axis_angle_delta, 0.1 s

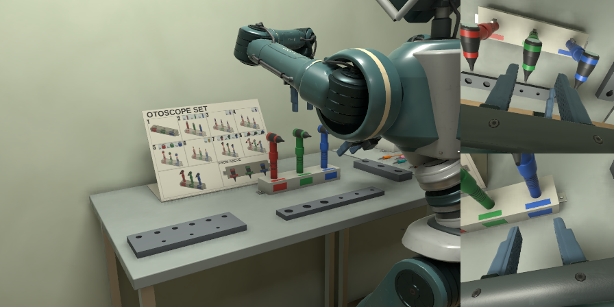R 388 -75 921, 74 0 -67, 0 -100 -1, 40. L 494 15 1056, 0 0 -100, 0 -100 0, 46. Base. Camera -587 796 1248, 87 -42 -24, -44 -89 -5

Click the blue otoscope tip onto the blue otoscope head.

right position: -0.2 0.0 -0.2; rotation: -0.17 0.98 0.00 1.0
left position: 0.0 0.0 0.0; rotation: 0.44 -0.12 0.89 0.2
base: 0.0 0.0 0.0
